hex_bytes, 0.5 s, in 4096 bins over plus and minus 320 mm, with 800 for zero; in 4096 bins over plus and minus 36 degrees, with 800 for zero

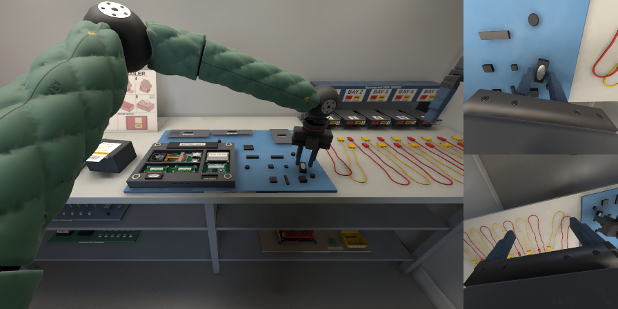R 505 153 376, 0 100 0, -100 0 0, 110. L 248 364 493, 0 100 0, 96 0 -26, 31. Head 0 33. Camera 1256, 0 56 83, 100 1 0

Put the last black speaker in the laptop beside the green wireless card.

8017FF8008008008010008007FF83C800800801B7D800800
